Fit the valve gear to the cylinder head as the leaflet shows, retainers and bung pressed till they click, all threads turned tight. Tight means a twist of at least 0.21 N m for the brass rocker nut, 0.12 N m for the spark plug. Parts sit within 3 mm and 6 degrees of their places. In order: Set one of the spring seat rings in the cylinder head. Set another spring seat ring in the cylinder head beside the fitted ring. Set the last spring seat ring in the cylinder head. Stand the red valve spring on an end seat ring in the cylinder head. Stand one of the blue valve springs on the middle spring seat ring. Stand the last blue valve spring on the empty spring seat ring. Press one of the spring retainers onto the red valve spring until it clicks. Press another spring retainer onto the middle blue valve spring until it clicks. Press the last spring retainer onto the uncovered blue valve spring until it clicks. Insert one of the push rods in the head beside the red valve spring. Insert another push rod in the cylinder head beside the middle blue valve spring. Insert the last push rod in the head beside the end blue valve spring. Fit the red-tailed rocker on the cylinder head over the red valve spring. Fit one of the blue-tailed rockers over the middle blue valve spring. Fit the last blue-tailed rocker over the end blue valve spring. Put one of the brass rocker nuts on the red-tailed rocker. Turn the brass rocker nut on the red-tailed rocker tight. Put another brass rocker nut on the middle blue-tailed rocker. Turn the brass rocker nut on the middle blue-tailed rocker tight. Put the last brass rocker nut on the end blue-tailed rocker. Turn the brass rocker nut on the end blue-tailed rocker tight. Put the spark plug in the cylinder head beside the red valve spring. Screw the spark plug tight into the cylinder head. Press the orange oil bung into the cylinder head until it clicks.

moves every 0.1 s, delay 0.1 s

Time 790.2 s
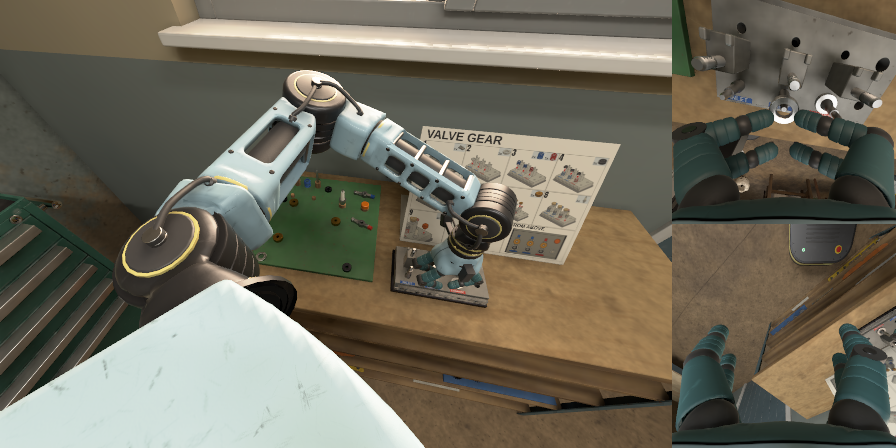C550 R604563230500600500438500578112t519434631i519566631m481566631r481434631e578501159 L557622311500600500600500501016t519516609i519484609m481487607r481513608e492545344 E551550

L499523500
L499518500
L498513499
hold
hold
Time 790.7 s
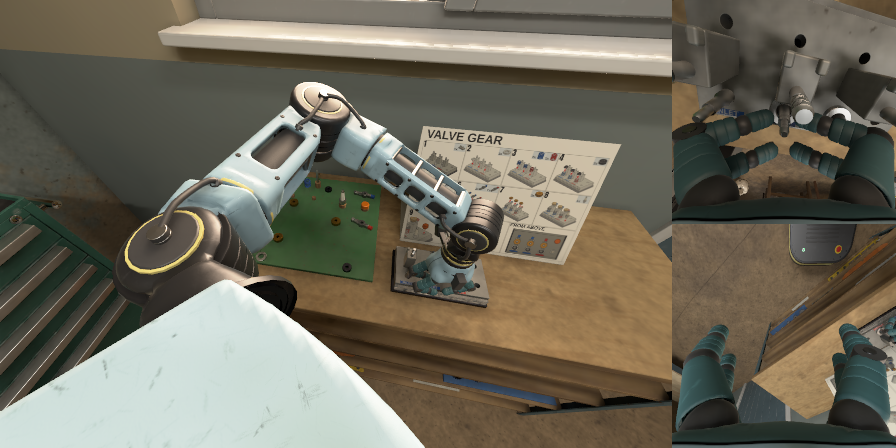C550 R605563230500600500438500578112t519434631i519566631m481566631r481434631e578501158 L558630312501600500600499501016t519516609i519484609m481487607r481513608e493548344 E551550

Lt500497499
Lm500501500r500499500
L499500498i500504498
Lt500496498i500504497m500502499r500498499
Lt500497498i500503498
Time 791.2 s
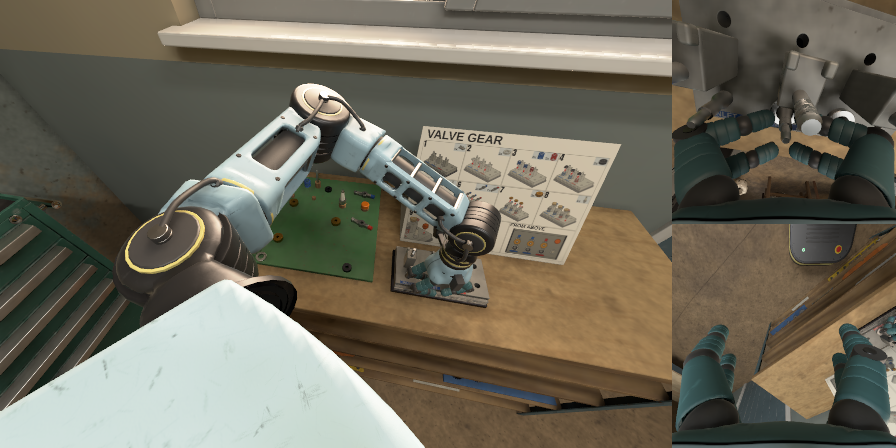C550 R604563230500600500438500578112t519434631i519566631m481566631r481434631e578501158 L557630312501600500600499501016t519516609i519484609m481487607r481513607e493548344 E551550

Lt500499500i500501500m500499500r500501500
Lt500501500i500499500m500498500r500502500
Lt500504500i500497500m500495501r500505501
Lt500506500i500494500m500494501r500506501
Lt500510501i500491501m500489502r500511502
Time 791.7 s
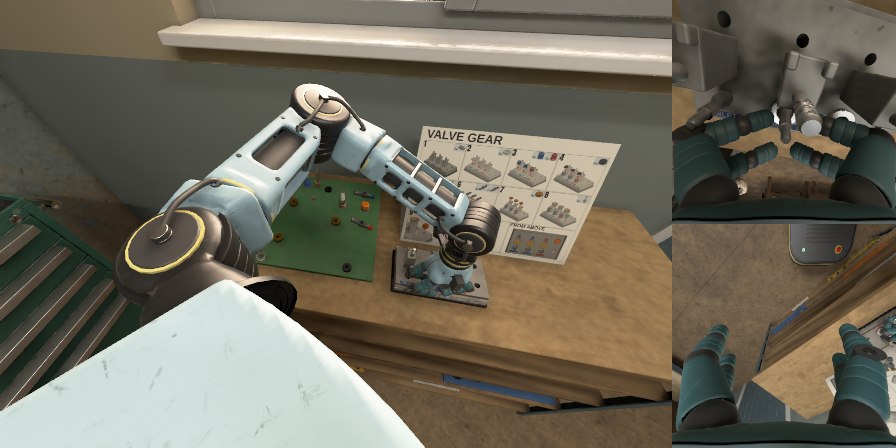C550 R604563230500600500438500578112t519434631i519566631m481566631r481434631e578500158 L557631312501600499600499501021t519519609i519482609m481484608r481516608e493548344 E551550

Lt500509501
L500499498t500508501
Lm500496501r500504501
hold
L500497498
L500490498
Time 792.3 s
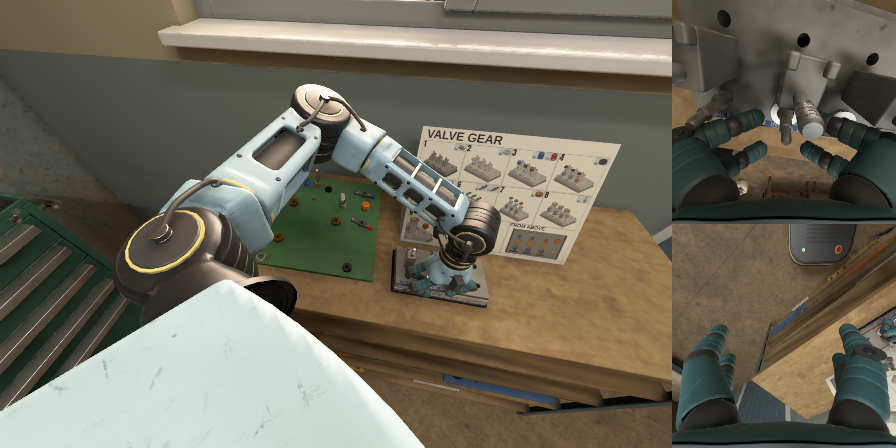C550 R604563230500600500438500578112t519434631i519566631m481566631r481434631e578500158 L557631312500600499600500501035t519526610i519475610m481475609r481525609e493549344 E551550

L500481498
L500473498
L498469498
L493465500t500501500
L484464503500502500500t500500499
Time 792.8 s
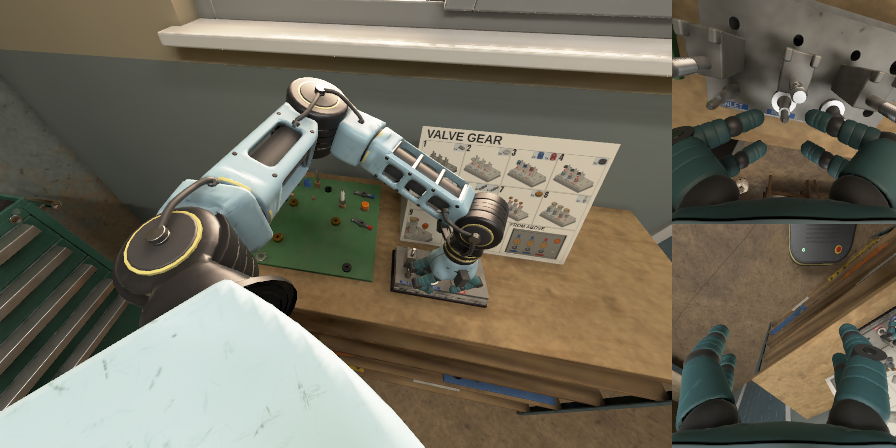C550 R604563230500600500438500578112t519434631i519566631m481566631r481434631e578501159 L557623312501600500600499501035t519526610i519475610m481475610r481525610e491545345 E551550

L463475508500506500500
L443490513500509501500e444493512
L427503517500512501500
L421511521500513501500
L420514525500514501500
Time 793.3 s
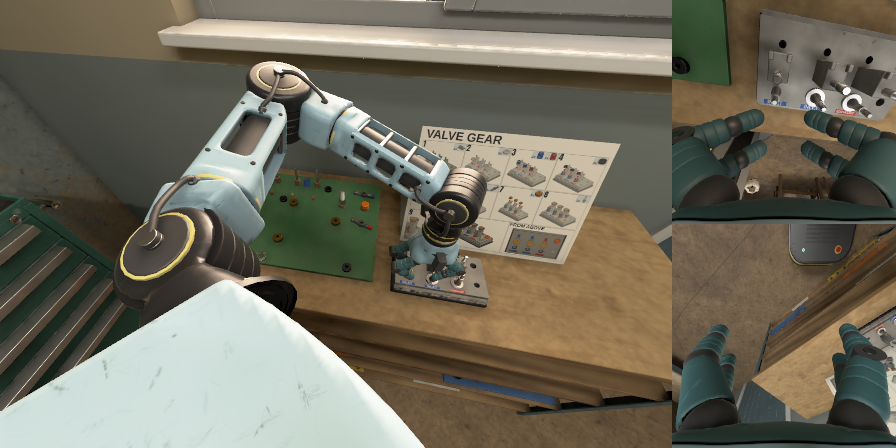C550 R604563230500600500438500578112t519434631i519566631m481566631r481434631e578501158 L540616316501600500600499491034t519525609i519475610m481475610r481525610e469543349 E551550

L421516529500514501500
L422516533500514501500
L423515536500513501500
L422514536500513501500
L421514534500512501500
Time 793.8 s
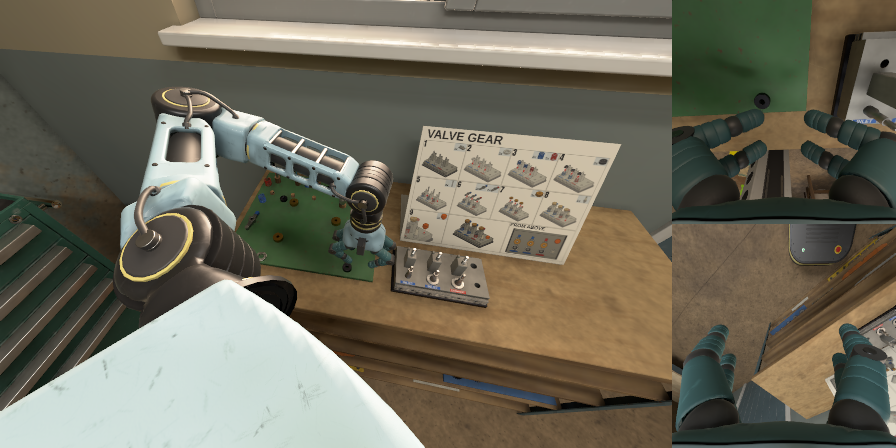C550 R605563230500600500438500578112t519434631i519566631m481566631r481434631e578501158 L513622328501600500597499474034t519525609i519475610m481475610r481525610e439549343 E551550

L419513529501511501500e426521432
L417513524501511501500e436518425
L415512517501511502500e446513421
L414513510501511502500e456505419
L414512502501511502500e466496419
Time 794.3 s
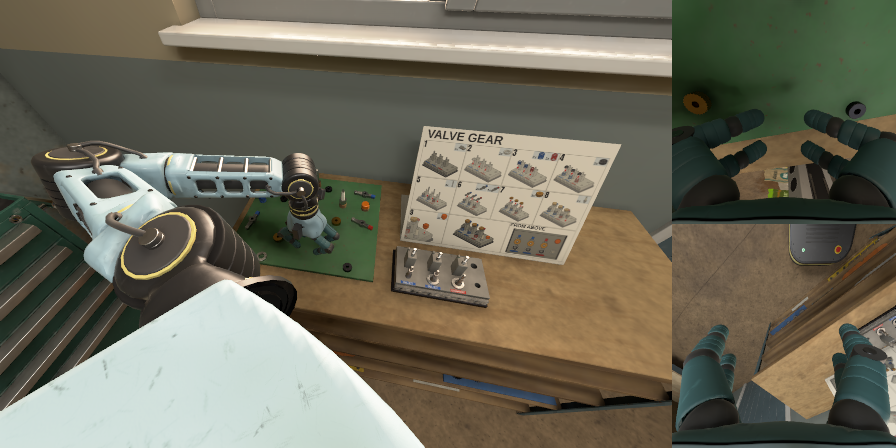C550 R605563230500600500438500578112t519434631i519566631m481566631r481434631e579501159 L479627340502600499591498458034t519525609i519475610m481475610r481525610e406558311 E551550

L418512493500510501500e475479426
Re500499501 L432510482500509501500e484463440
L450508475501507501500e492454456
L470504478501505501500
hold
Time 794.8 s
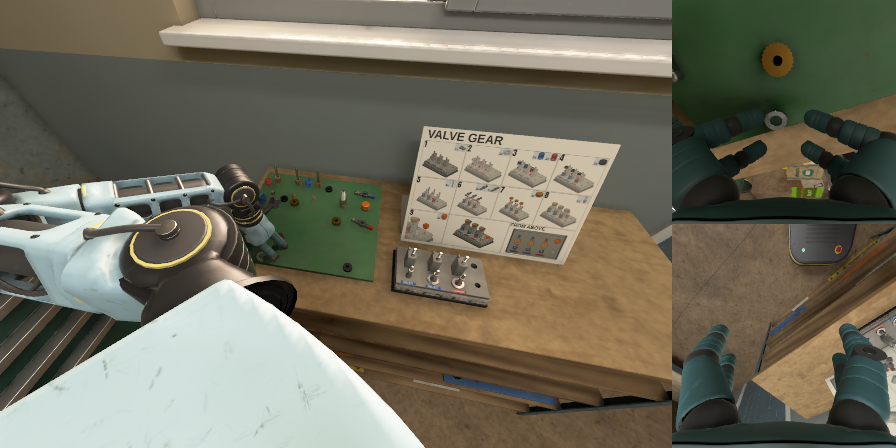C550 R605563230500600500438500578112t519434631i519566631m481566631r481434631e579500159 L453632336501600500585499447034t519525609i519475610m481475610r481525610e400546288 E551550

hold
hold
hold
hold
L500506500500500501500e501496509
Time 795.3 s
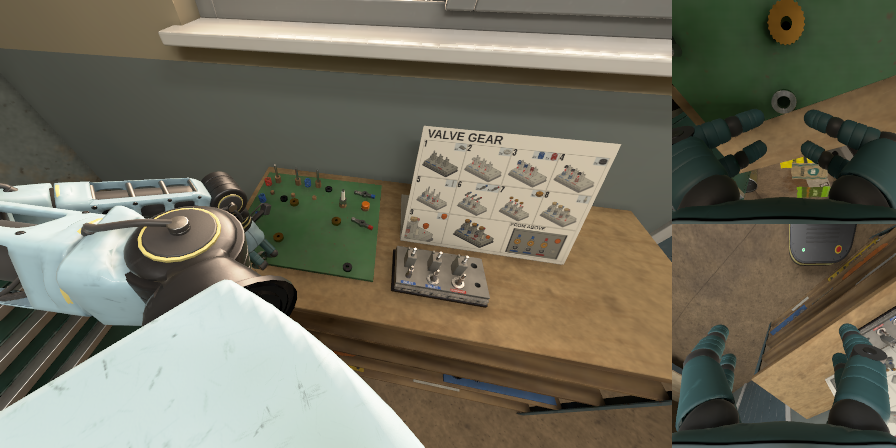C550 R605563230500600500438500578112t519434631i519566631m481566631r481434631e579500159 L450632334501600500584499446034t519525609i519475610m481475610r481525610e399544286 E551550

L500512500e503491517
L500516500e504489521
L500515500e504490519
L499512500e504493515
L499509499e503493511
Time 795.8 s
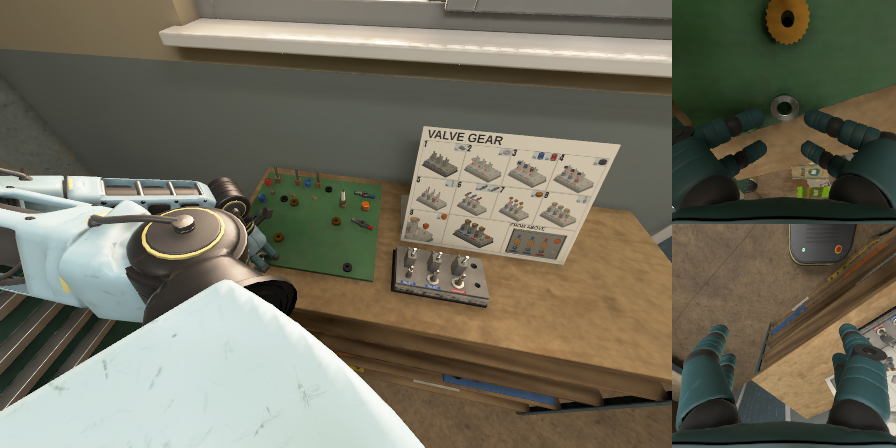C550 R605563230500600500438500578112t519434631i519566631m481566631r481434631e579500159 L450637334500600500584500446034t519525609i519475610m481475610r481525610e401541293 E551550

Le502494507
hold
hold
hold
hold
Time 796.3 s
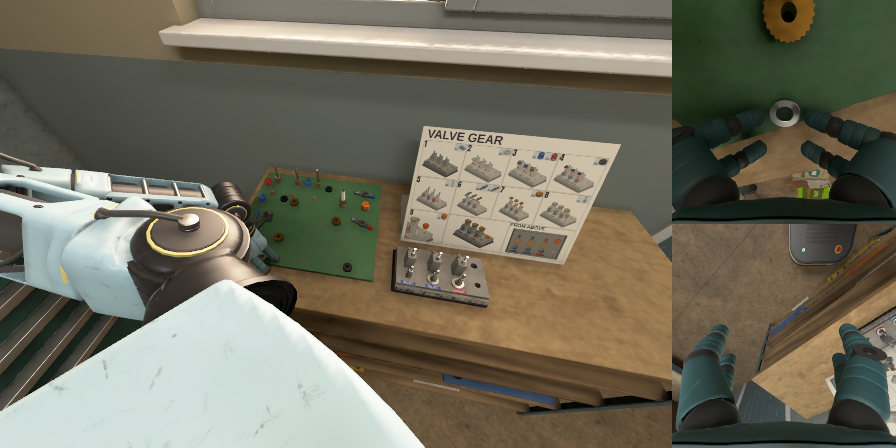C550 R605563230500600500438500578112t519434631i519566631m481566631r481434631e579500159 L450638334500600500584500446034t519525609i519475610m481475610r481525610e401540295 E551550

Lt500488500i500511500m500511500r500489500
hold
Lt500488499i500512499m500512499r500488499
Lt500501499i500502498m500501498r500499498
Lt500501498i500504496m500500497r500500497
L500502500i500502497
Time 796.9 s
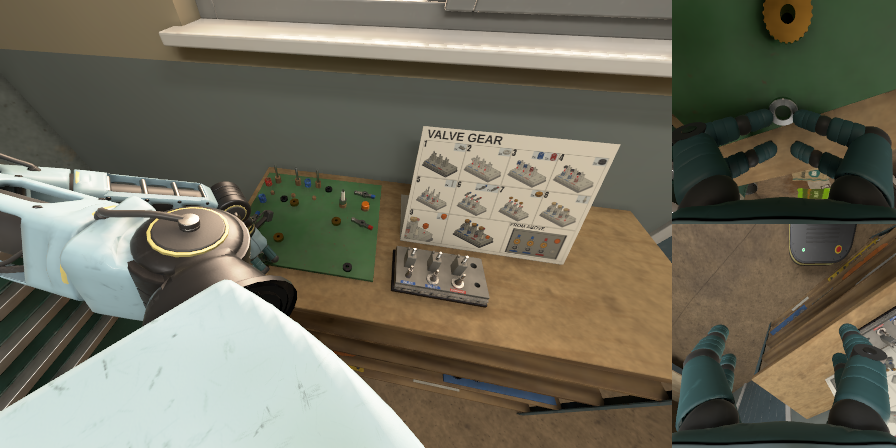C550 R605563230500600500438500578112t519434631i519566631m481566631r481434631e579500159 L450638334500600500584500446017t519517609i519483608m481484608r481516608e401540295 E551550

L500498500t500496499i500506498m500505498r500495498
L500492500i500505499
L505485506m500504500
L513477517r500498500
L531474523e505511525
